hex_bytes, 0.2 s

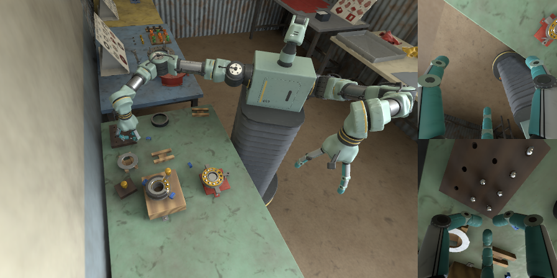R -322 881 749, 1 100 0, 93 0 38, 22, tips 0 -19 132, 17 9 132, -16 10 133. L 420 597 414, 0 100 0, -99 0 15, 142, tips 0 82 147, 71 -41 147, -71 -41 147. Base. Camera 928, 6 75 65, 100 -7 0

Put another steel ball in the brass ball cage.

93871487380A80983CD8D800800800800800800800800800800800800800800800000800800800800800800800800800800800800
